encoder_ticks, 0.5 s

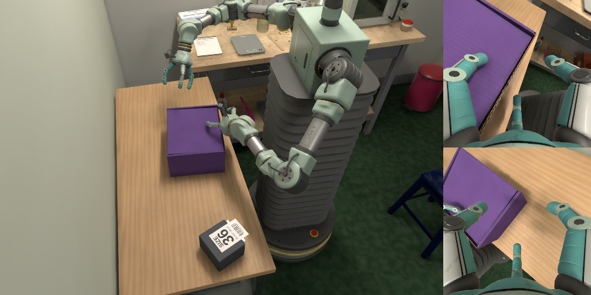R joints 73 53 -78 95 -104 64 -75, 577 -208 1049, 29 52 -81, 14 -86 -50, 110, tips 0 -62 147, 55 32 147, -54 32 146. L joints 42 40 -72 120 -135 44 -59, 403 -15 964, 20 -80 -57, -54 -58 61, 106, tips 0 59 146, 55 -30 146, -52 -30 147. Torso joints 493. Base. Camera 563 1059 1941, -10 -68 -72, -99 15 -1
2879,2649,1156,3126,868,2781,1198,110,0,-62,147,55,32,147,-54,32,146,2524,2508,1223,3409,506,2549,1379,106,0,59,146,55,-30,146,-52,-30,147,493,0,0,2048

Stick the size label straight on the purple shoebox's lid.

2880,2650,1156,3129,866,2781,1201,109,0,-62,147,54,31,147,-55,32,146,2572,2575,1285,3525,508,2635,1480,68,0,47,146,33,-19,146,-33,-19,147,493,0,0,2048
